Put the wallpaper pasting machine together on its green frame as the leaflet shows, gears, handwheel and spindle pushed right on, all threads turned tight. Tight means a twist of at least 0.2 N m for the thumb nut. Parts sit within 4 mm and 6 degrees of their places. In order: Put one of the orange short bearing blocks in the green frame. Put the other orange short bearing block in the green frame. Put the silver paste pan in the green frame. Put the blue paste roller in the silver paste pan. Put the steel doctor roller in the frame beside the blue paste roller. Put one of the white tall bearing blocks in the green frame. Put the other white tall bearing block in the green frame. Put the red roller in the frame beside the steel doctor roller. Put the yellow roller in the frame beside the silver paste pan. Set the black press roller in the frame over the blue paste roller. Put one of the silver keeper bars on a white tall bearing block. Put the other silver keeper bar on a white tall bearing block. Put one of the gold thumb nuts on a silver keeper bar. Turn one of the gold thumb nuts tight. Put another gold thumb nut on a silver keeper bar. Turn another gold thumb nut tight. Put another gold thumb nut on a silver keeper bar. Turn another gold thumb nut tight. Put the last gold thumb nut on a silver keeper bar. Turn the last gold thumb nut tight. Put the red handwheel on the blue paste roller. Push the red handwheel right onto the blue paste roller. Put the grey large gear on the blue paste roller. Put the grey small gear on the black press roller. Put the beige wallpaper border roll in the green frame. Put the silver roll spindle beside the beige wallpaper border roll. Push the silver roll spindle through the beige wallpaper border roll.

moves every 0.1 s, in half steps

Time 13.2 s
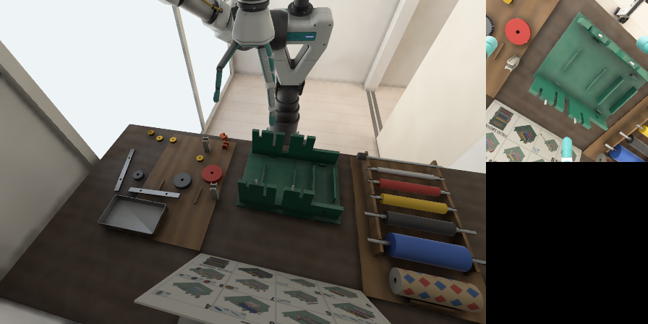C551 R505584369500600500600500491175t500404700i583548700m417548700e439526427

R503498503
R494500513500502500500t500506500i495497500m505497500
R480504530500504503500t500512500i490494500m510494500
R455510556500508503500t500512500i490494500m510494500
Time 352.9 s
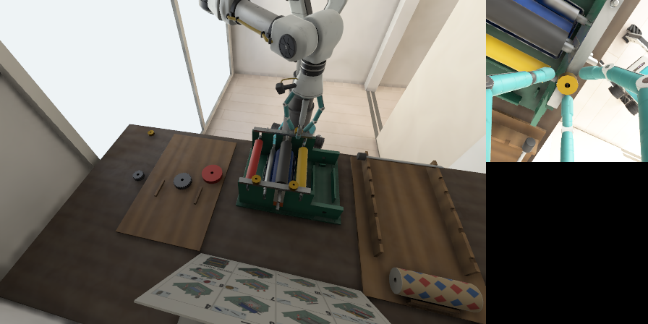C551 R542622380500600500513500599035t500476700i521512699m480512700e481544445

R503498503500346500500
R502498501500346500500
R502498501500346500500
R502498501500346500500
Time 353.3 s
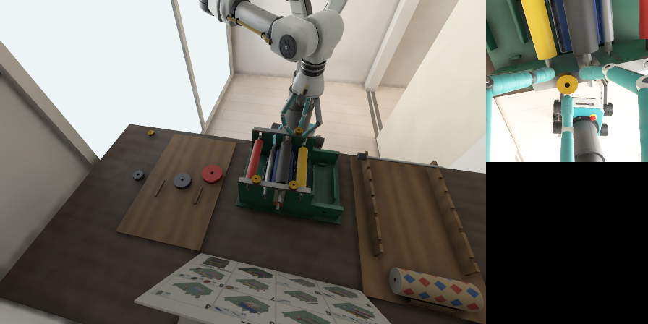C551 R541623380500600500434500575035t500476700i521512699m480512700e481545445

R503498500500346500500
R504498501500346500500
R504498501500346500500
R502498501500346500500
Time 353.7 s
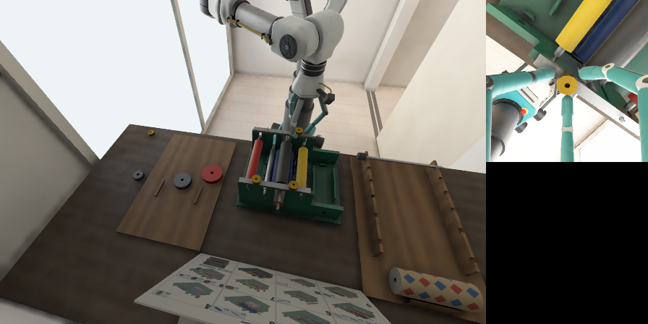C551 R542623380500600500400500498035t500476700i521512699m480512700e481547445

R502498501500346500500
R502498501500346500500
R504498501500346500500
R504498501500346500500
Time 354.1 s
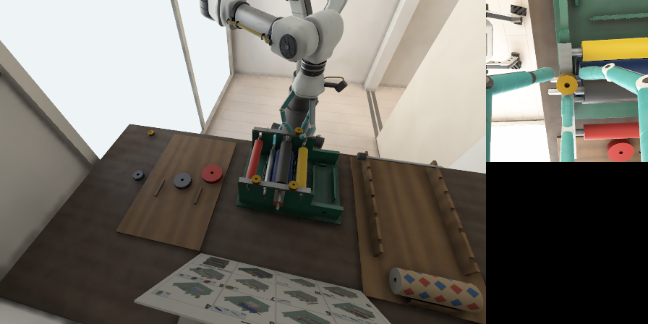C551 R541623380500600500428500431035t500476700i521512699m480512700e481548445

R503498500500346500500
R502498501500346500500
R502498501500354500500
R503498503500394500500
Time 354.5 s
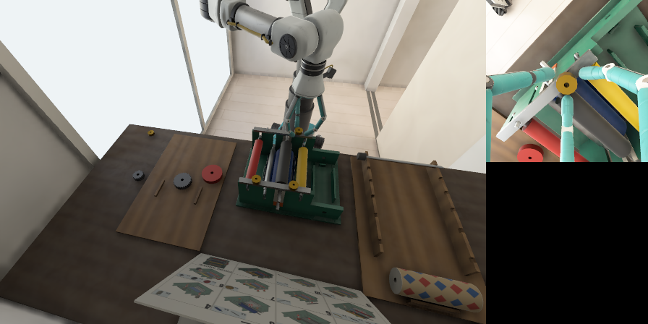C551 R541622380500600500516500401035t500476700i521512699m480512700e481549445

hold
hold
hold
R503498500502498501500
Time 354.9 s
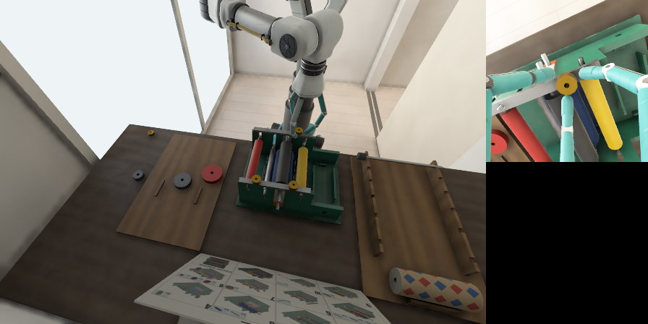C551 R542622380500600500540500408035t500476700i521512699m480512700e481549445

hold
hold
hold
R502498501500502500500t500505500i496498500m505497500
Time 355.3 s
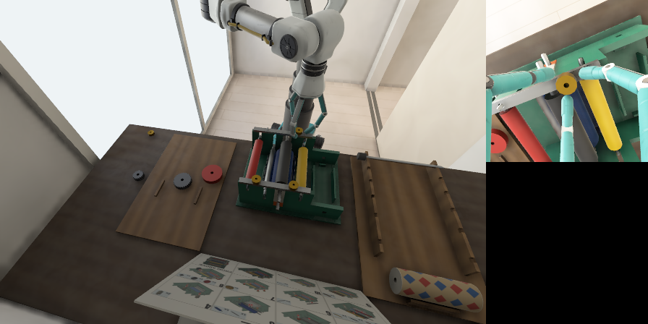C551 R542622380500600500541501409035t500476700i521512699m480512700e481549445

R502498501500508500500
R502500501500524500500t500505500i496498500m505497500
R503500503500546500500t500504500i496498500m503498500
R503500503499580502500t500503499i497498499m504497499e500492500
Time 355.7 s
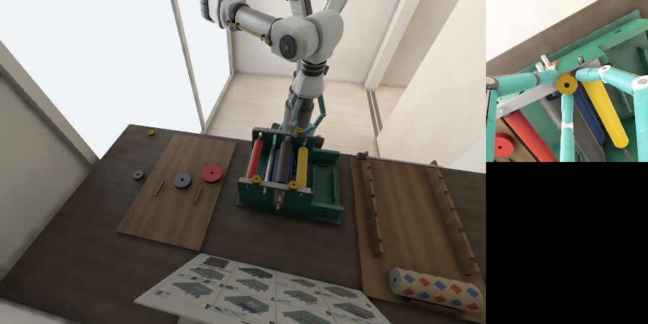C551 R541622380500600500534500406025t500482700i517509699m485510700e481549445

R504498501499610502500t500508497i491495497m510493496
R503498500499630502500t500512496i486493495m515489494
R503498500500638500500
R503498500498642499500m514489494
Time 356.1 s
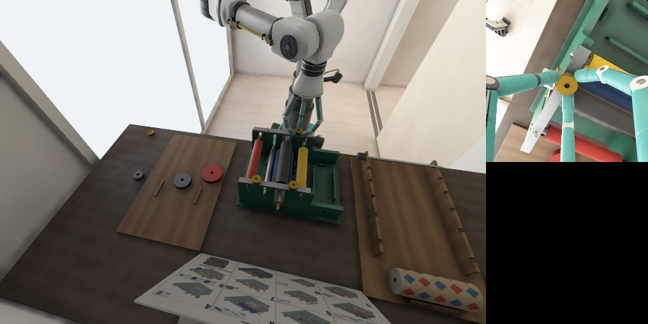C551 R542623380500600500466500406021t500483699i515508699m486510700e481548445

R502498501500644500500t500511496i486494495m515488494
R502498501499644502500t500513496i484493494m517487493
R502498501499644502500t500511496i486494495m515488493
R504498501499644502500m514488494
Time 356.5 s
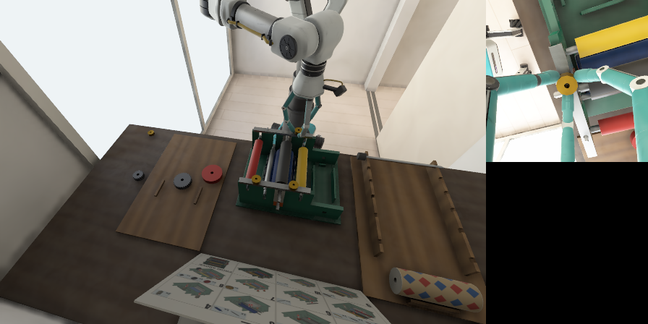C551 R541623380500600500409500459021t500483699i515508699m486509699e481547445

R502498501500644500500i487495495m513489494
R503496500500644500500t500510497
R503496500500644500500t500511497i486494495m515489494
R503496503499644502500i486493495e503486500
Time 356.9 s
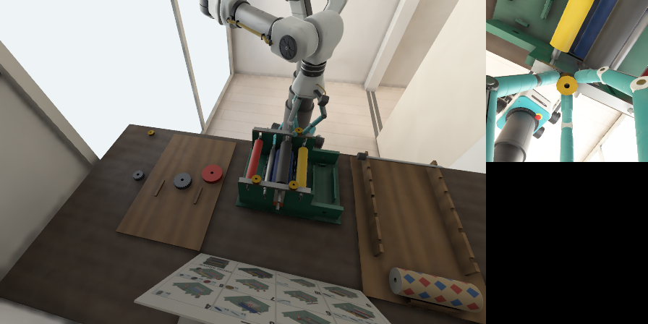C551 R541623380500600501407500537021t500483699i514509699m485508699e481547445

R503498503499644502500m516489493
R503498503499644502500t500513496i484491494m518488492
R504498501500644500500
R503496500500644500500t500515495i482491493m519488492
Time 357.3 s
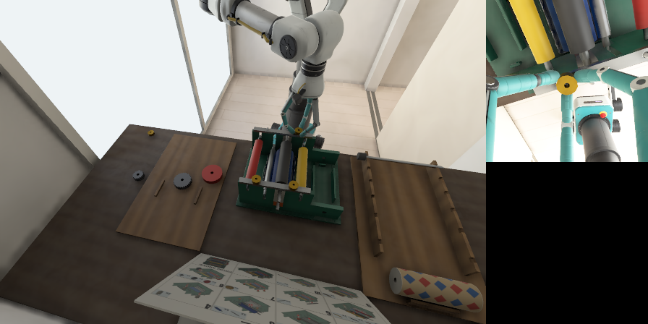C551 R541623380500600500462500593021t500483699i515508699m486508699e481544445

R503496500500642500500
R503496500499642502500m519487492
R503498503499644502500
R503496503499644502500
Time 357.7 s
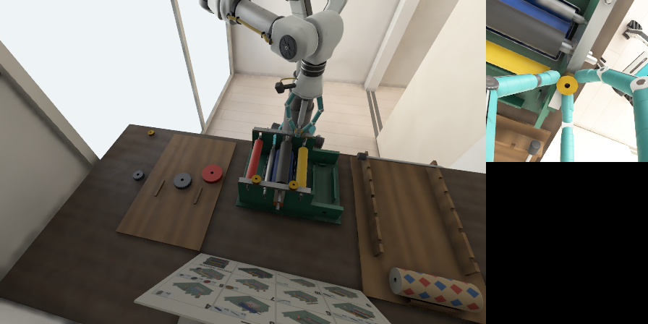C551 R541623380500600500530500595020t500484699i514508699m486509699e482543445

R502496501500644500500
R503496500500644500500
R503498500500644500500
R504496501500644500500i481490492m520487491
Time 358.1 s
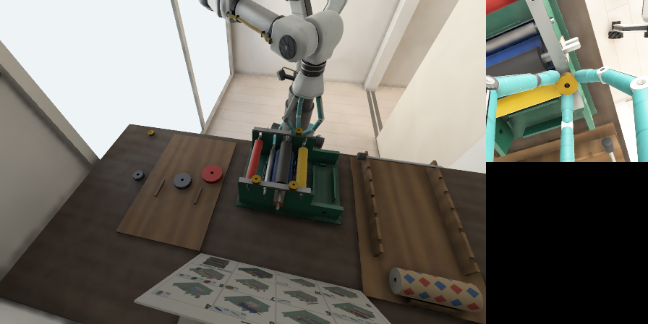C551 R541623380500600500594500535020t500484699i514508699m486508699e482542445

R503496503500644500500e506482500
R502496501500644500500
R502496501499636502500
R503496500500598500500
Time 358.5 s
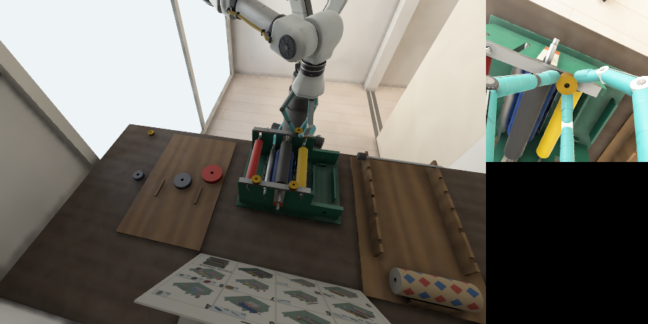C551 R541623380500600500591500458020t500484699i514508698m486508699e482539446

R503496500500556500500
hold
hold
hold
